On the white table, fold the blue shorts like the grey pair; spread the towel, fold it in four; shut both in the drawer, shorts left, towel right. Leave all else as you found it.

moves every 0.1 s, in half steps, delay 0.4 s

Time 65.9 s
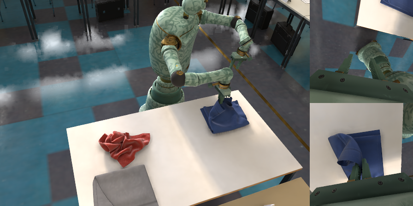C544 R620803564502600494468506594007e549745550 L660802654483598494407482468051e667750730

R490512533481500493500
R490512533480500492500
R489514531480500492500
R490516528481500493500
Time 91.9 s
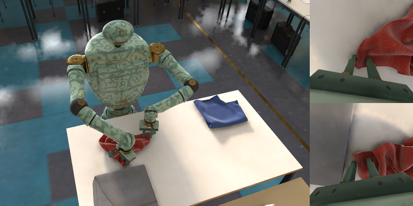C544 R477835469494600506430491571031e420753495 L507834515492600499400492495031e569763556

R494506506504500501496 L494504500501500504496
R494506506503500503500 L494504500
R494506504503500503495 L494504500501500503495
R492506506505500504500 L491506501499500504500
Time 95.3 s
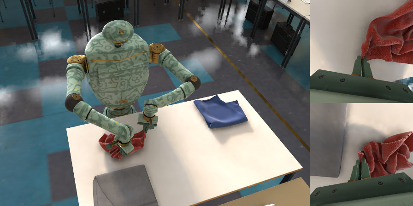C544 R473820474491599509432487572004e415743494 L503820515487599498401487503004e571757555

R487432512489510494500 L511432500496524488500
R487434512489508494500 L511432500496524488500
R489434513491508495500 L513434498495524490500
R489434513491510495500 L513434498495524490500
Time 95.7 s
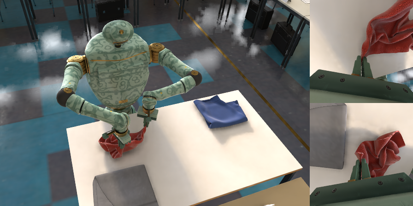C544 R471806476496600503436495577004e407734494 L505806515493600497402494520004e571746554

R492434512489510494500 L513434498495522490500
R494436511487508493500 L513436498493522489500
R495436509487506493500 L514436496489522490500e500466511
R497438509486506493500 L514438496487520489500e500470511
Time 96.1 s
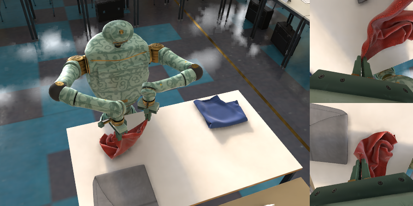C544 R469792478500600495441504581004e399726495 L508792515500600494407502537004e570736554

R497438509486508493500 L516438497487520489500
R497438509486508493500 L517438495488520487500
R497436509486506493500 L517438495488520487500
R497438509486506493500 L515440495487520489500
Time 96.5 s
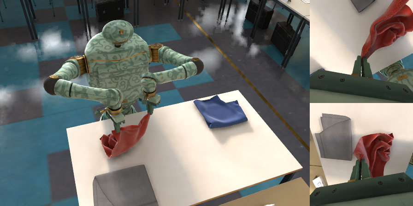C544 R468778480505599486446514583004e394718498 L511778514506599487414512550004e570727556

R497438508486508493500 L517438495487520489500
R499438508486508493500 L517438493487520489500
R497438508486506493500 L515438493487520489500
R497436508484506492500 L515436493487522489500
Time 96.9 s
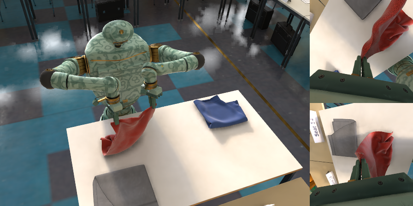C544 R467765482509597475451526584004e390712501 L514765513511596476424524560004e571720560

R498436506484508492500 L513436494487522489500e504486514
R501434504486508493500 L513436494487520489500e504486514
R501434504486506493500 L511434493486518486500e497482509
R501432504484504492500 L510432491484514486500
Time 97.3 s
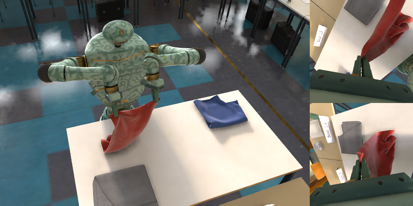C544 R467752483513593465457537583004e388705505 L517752511514593465436535568004e572715564

R499432504482504491500 L510432491484512486500
R499430502480504491500 L510432491484510486500
R501430503480504491500 L510430491485510484500
R503428503483504490500 L508428490485510484500
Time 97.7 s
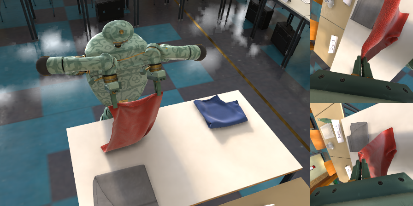C544 R467738484516588455464548580004e386699510 L520738510516588455449547572004e573711567

R501428503483504490500 L508428490482512485500
R501428503482504491500 L508426488482512485500
R504428501480504491500 L508428488484510486500e490490499
R504432501482502491500 L506434489486508486500e489492494
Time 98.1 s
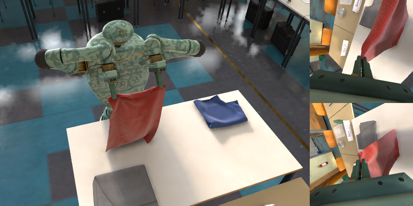C544 R467724484520580443469560574004e385693515 L522724508521580444460559570004e571706569

R502442501486502493500 L503442491485508488500
R500454500489502494500 L503454492489506490500
R502468501491502495500 L501470496492504493500
R500484500 L501484498
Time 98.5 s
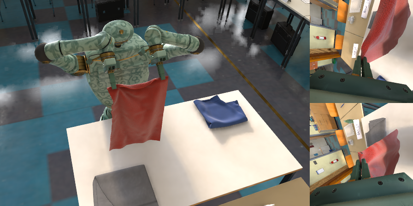C544 R467709484523570433475571566004e385688520 L524709506524571434472570565004e569702570

R499494502
R499498502 L500498500498502499500
hold
hold
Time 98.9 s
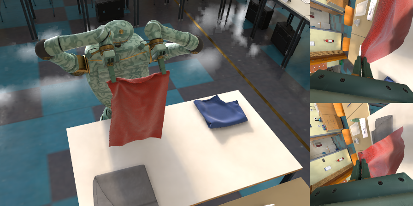C544 R468701484525565428479576561004e385686523 L524701504526565428479576561004e567701570

hold
hold
hold
hold
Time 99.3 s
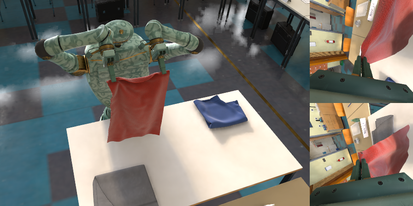C544 R468700484525564428479576561004e385685523 L525700504525564428479577561004e568701570

hold
hold
hold
hold
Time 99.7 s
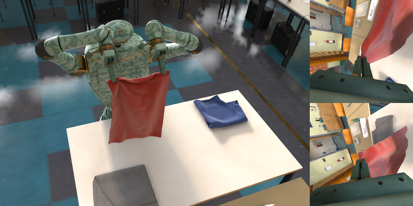C544 R468700484525564428479576561004e385685523 L525700504525564428479577561004e568701570

hold
hold
hold
hold
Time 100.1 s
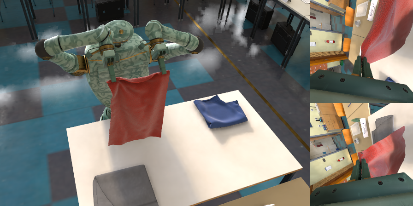C544 R468700484525564428479576561004e385685523 L525700504525564428479577561004e568701570

hold
hold
hold
hold
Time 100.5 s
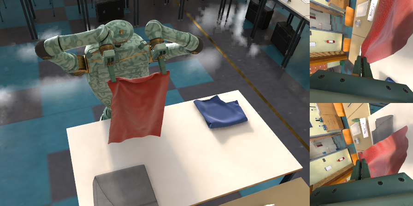C544 R468700484525564428479576561004e385685523 L525700504525564428479577561004e568701570

hold
hold
hold
hold
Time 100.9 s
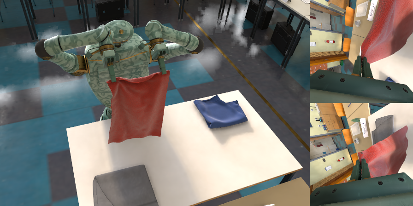C544 R468700484525564428479576561004e385685523 L525700504525564428479577561004e568701570

hold
B499503500
B495510500
B491518499
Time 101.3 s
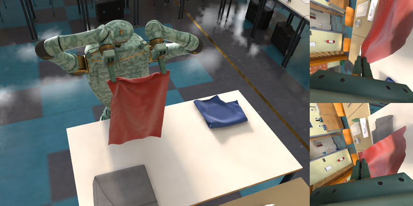C544 R468700484525564428479576561004e385685523 L525700504525564428479577561004e568701570

B488526499
B485533499
B483538499
B481542499
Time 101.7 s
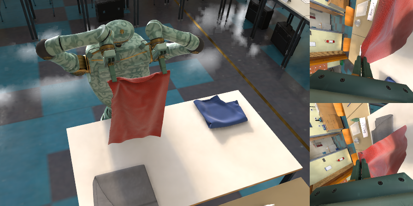C544 R469701486525565428479576561004e386685524 L526701505525565428479576561004e569701571

B479544499
B479544499
B480543499
B482540499
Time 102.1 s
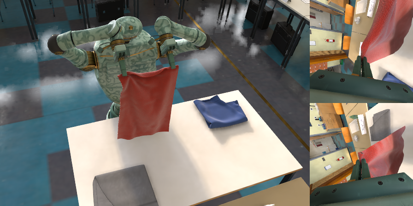C544 R480700497524565428479576561004e396685535 L538700516525564428479577561004e579701581

B484535499
B487529499
B490522499
B494513500
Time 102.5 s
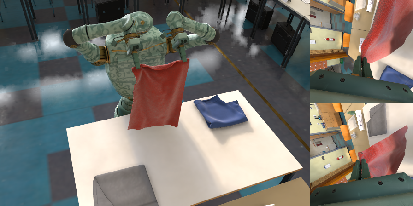C544 R495700511524564427479576561004e411685549 L552700531525564427479577561004e594701594

L496500499501500498500
hold
hold
hold
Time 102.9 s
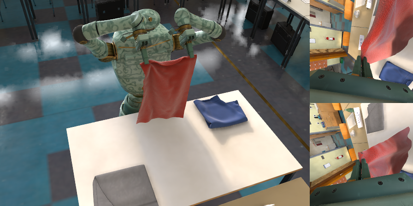C544 R504700520524564427479576561004e420685558 L561700539524564427480577561004e603701603

hold
hold
hold
hold
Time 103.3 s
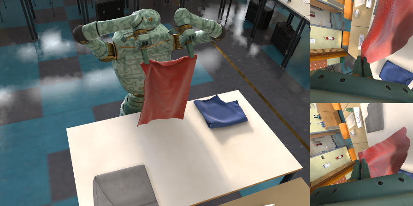C544 R503700520524565428480576561004e421685559 L561700539525564428480576561004e604701604

hold
hold
hold
hold
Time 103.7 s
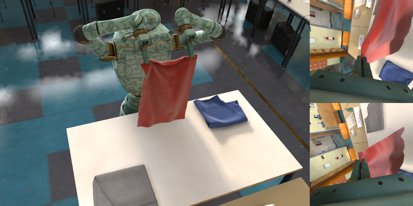C544 R504700520524565427480576561004e421685559 L561700539525564428480576561004e604701604

hold
hold
R505498493498500499500 L506498494
R511498481 L513498481498500499500
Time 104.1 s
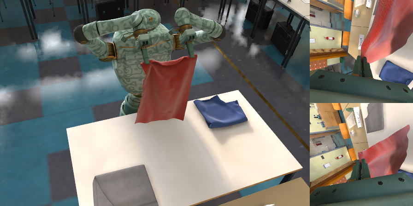C544 R504700520524564427479576561004e421685559 L561700539525564428480576561004e604701604

R520500467496500499500 L522500467496500499500
R526500456494500498500 L529500459494500498500
R529498447492500497500 L536498451492500497500
R533496442492500497500 L538498445491500497500
